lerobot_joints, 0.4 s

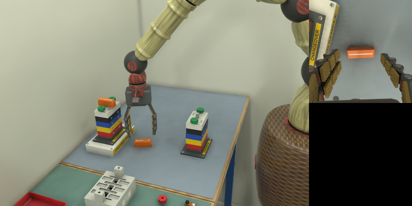R joints -5 24 31 84 0 41 79, 632 50 71, -1 0 -100, -96 -28 1, 80. Torso joints 270. Camera 244 1006 705, 29 -84 -45, -95 -30 -5
{"j1.pos": -4.7, "j2.pos": 24.2, "j3.pos": 30.9, "j4.pos": 84.3, "j5.pos": -0.2, "j6.pos": 40.8, "j7.pos": 78.7, "grip.pos": 61, "t1.pos": 270.4}

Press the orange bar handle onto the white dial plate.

{"j1.pos": -4.7, "j2.pos": 24.5, "j3.pos": 31.3, "j4.pos": 84.4, "j5.pos": 0.1, "j6.pos": 39.5, "j7.pos": 78.7, "grip.pos": 61, "t1.pos": 270.4}
